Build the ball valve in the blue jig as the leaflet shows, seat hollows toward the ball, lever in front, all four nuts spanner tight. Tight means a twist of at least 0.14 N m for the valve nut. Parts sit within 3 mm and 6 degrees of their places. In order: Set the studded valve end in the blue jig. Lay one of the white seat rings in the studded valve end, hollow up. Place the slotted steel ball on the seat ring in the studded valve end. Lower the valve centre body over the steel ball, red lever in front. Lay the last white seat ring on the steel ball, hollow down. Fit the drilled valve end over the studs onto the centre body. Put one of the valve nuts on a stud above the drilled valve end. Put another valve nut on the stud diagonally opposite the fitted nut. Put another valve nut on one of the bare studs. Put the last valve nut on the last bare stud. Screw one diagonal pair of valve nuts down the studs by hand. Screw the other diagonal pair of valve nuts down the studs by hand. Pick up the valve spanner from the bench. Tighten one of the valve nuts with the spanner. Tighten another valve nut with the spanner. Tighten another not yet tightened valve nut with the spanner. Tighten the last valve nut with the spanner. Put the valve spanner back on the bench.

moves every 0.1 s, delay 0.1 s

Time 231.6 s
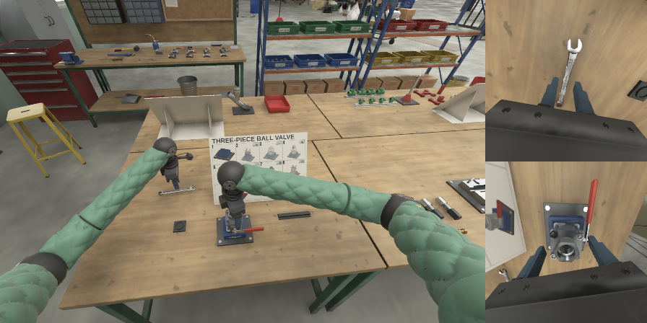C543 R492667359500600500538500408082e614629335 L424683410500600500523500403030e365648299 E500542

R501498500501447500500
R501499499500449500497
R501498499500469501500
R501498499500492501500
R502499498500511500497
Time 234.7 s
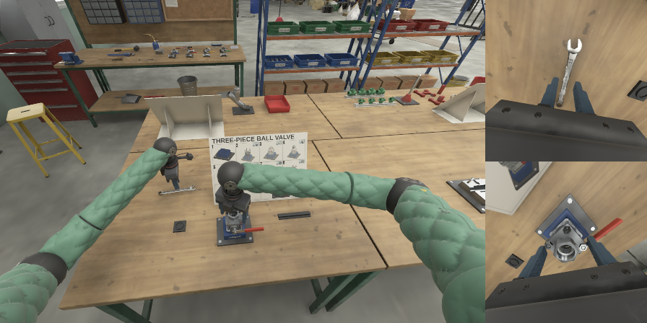C543 R492667359500600500590500456078e616619341 L424683410500600500523500403030e365648299 E500542

R501498499500547500497
R501499499500543500500
R501499499500531499506
R501499498500516499500
R500499499
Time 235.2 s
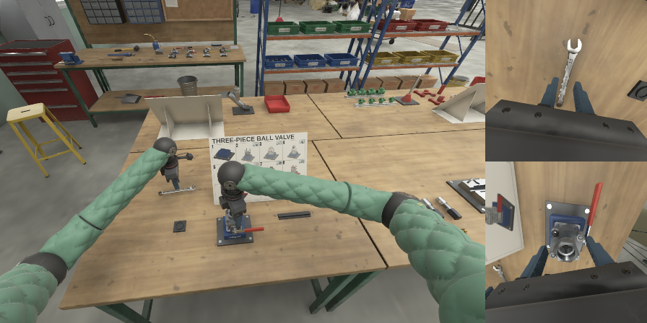C543 R492667359500600500540499408073e615628336 L424683410500600500523500403030e365648299 E500542

hold
R501499499500496500500
R501498499500477500500
R501498499500456501500
R501498499500446501500
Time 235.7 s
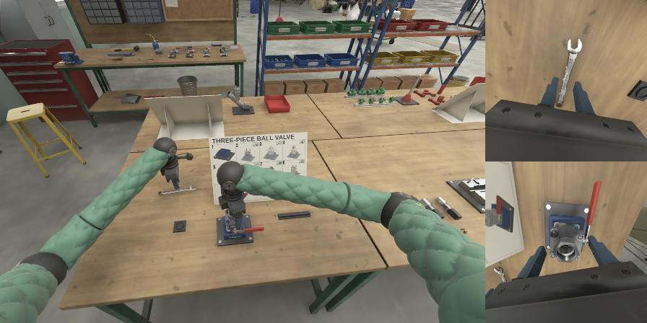C543 R492668359501600500549499413081e615627337 L425683410500600500523500403030e366648299 E500542

R501499499500448500497
R501498499500468500500
R501498499500492501497
R501499498500511501500
R501499498500525500497
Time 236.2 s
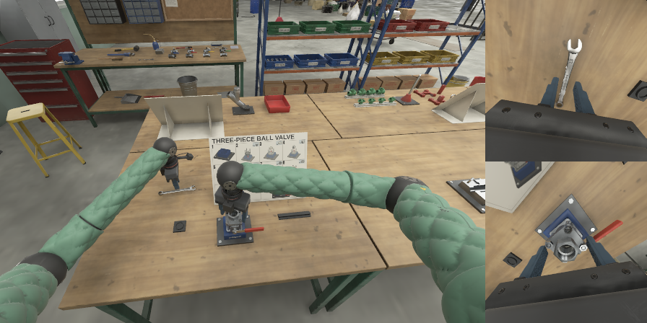C543 R492667359500600500593500463076e617618341 L425683410500600500523500403030e366648299 E500542

R501499499500539500500
R501499499500549500500
R501499499500544500500
R501500499500532499506
R500500498500518500500
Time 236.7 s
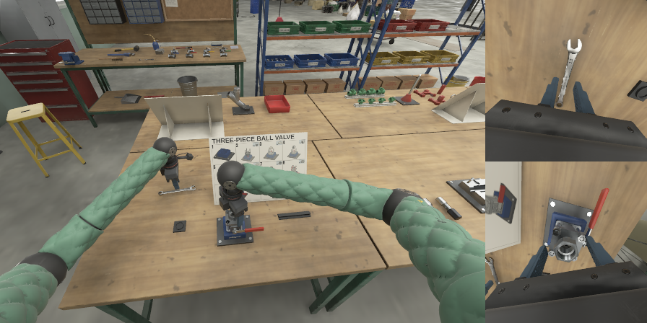C543 R492667359500600500550500414073e615627337 L424683410500600500523500403030e365648299 E500542

hold
R501498499
R501498499501496500500
R501498499501477500500
R501499499500456500500
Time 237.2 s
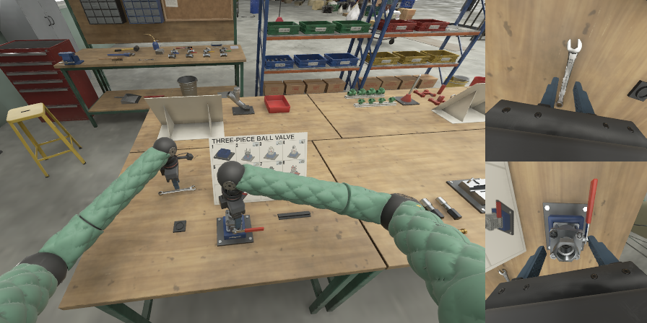C543 R492667359500600500538500407081e615629335 L424683410500600500523500403030e365648299 E500542

R501499500500446500500
R501498499500448500497
R501498499500468500500
R501498499500492501497
R501499499500511501500
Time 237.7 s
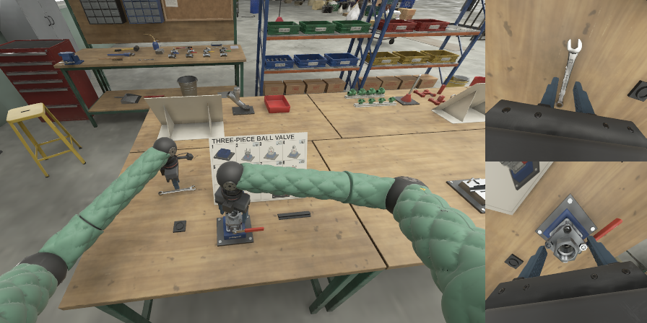C543 R492667359501600500593499462078e616617342 L424683410500600500523500403030e366648299 E500542

R501499498500524500497
R501499498500539500500
R501499499500548500500
R502499500500544500500
R501500499500531500510
